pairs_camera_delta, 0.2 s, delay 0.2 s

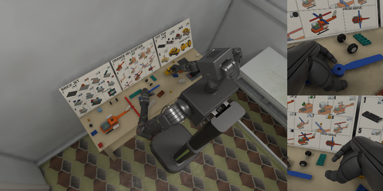R 230 -189 1519, -57 63 53, -50 -78 38, 12, tips 13 22 105, 13 57 106, 5 36 62, -9 34 55, -18 33 50. L 46 -31 1586, 49 2 87, 60 72 -35, 27, tips 12 -11 104, 13 -66 105, 5 -36 62, -8 -34 55, -18 -33 50. Base. Camera 1404, 2 -46 -89

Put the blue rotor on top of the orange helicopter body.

R: position x=+0 y=+0 z=+0 grip=-1 thumb thumb_x=+0 thumb_y=+0 thumb_z=+0 index index_x=+0 index_y=+0 index_z=+0 middle middle_x=+0 middle_y=+0 middle_z=+0 little little_x=+0 little_y=+0 little_z=+0 | L: position x=+0 y=+0 z=+1 rotation rx=+0.4 ry=+0.1 rz=-0.1 grip=-8 thumb thumb_x=+0 thumb_y=-6 thumb_z=+0 index index_x=+0 index_y=+7 index_z=+0 middle middle_x=+0 middle_y=+0 middle_z=+0 ring ring_x=+0 ring_y=+0 ring_z=+0 little little_x=+1 little_y=+0 little_z=+0 | base forward=+0 left=+0 turn_left=+0.0
